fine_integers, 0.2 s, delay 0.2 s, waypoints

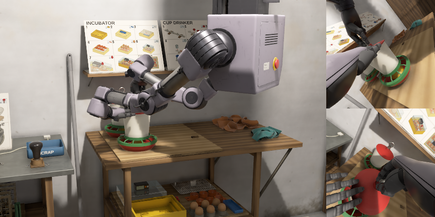R 655 -202 249, 2 1 -100, 79 -62 1, 9, tips 12 34 123, 21 53 123, 5 63 126, -12 43 56, -28 40 51. L 638 -73 146, 14 -45 -88, -5 89 -46, 30, tips 55 -104 74, 30 -143 97, 5 -154 101, -20 -145 97, -44 -122 85. Base. Camera -565 1372 641, 54 -81 -21, -83 -56 0
65532,-20244,24911,28222,13735,277,884,1238,3416,12315,2102,5331,12342,500,6269,12610,-1178,4293,5576,-2773,4004,5059,63754,-7288,14644,-1291,29288,-7066,2977,5546,-10416,7414,3033,-14348,9672,500,-15438,10061,-2013,-14493,9728,-4420,-12168,8512,0,0,0

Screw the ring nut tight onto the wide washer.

65034,-20578,24911,29995,9177,43,0,1993,6425,10909,2005,4462,11940,500,3887,11213,-1167,4297,5568,-2742,3973,5099,63067,-6800,12638,-1461,29677,-6064,1447,5552,-10453,7431,2830,-13023,10976,500,-12478,12399,-2005,-14433,9750,-4418,-12169,8510,25,-9,-7
